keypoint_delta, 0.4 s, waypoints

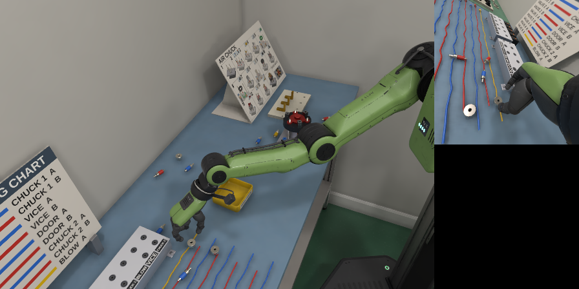R -136 832 594, 0 100 0, -90 0 -44, 23, tips 15 20 124, 15 73 125, 6 43 74, -10 41 66. Base. Camera 898, -4 65 76, 100 7 0

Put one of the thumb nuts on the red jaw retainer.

R501541502506500501497500499t500500500i500500500m500500500r500500499 B500500500
